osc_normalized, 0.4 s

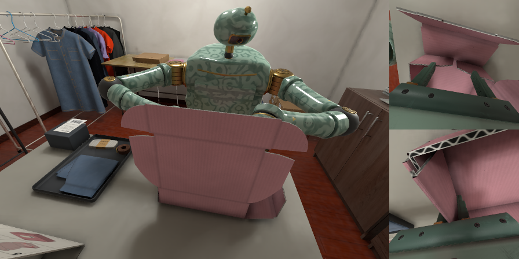R 541 -161 777, 38 -2 -93, 2 100 -1, 15. L 535 115 836, -1 0 -100, 100 0 -1, 85. Base. Camera 967 -8 1266, -83 -13 -54, -17 98 4

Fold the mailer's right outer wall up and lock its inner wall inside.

[0.002, -0.002, -0.033, -0.005, -0.002, 0.003, 0.82, 0.000, 0.000, 0.000, 0.000, 0.000, 0.000, -0.56, 0.000, 0.000, 0.000]
